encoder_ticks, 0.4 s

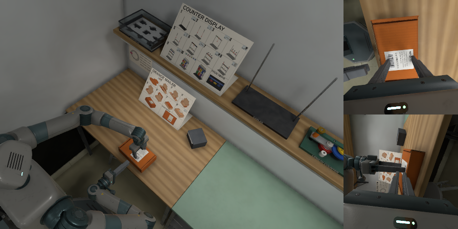R joints 37 29 -103 126 -50 -102 2, 492 -83 913, 98 1 -18, -18 0 -98, 12. L joints 69 3 -82 79 66 -91 -16, 610 -82 891, 4 0 -100, 100 1 4, 77. Torso joints 792. Base. Camera 143 -548 2308, 49 29 -82, 64 -76 11
2464,2373,872,3481,1475,882,2073,12,2830,2087,1110,2943,2797,1014,1864,77,792,0,0,2048

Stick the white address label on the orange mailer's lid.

2447,2406,914,3531,1489,898,2035,35,2865,2134,1142,3014,2844,961,1884,100,792,0,0,2048
